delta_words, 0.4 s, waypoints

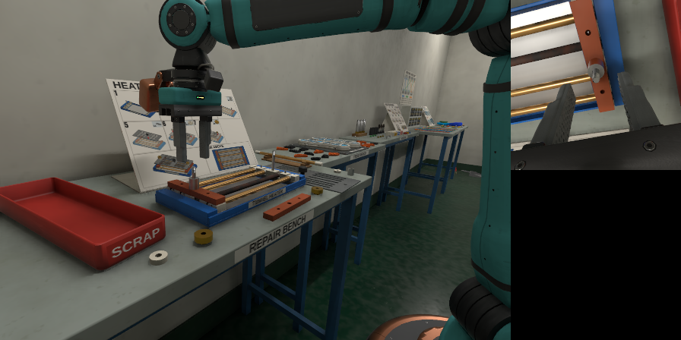R -118 99 493, 0 100 -1, -63 0 -78, 44. Camera 217, 1 25 97, 100 -3 0

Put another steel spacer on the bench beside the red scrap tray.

R down 57 near 1
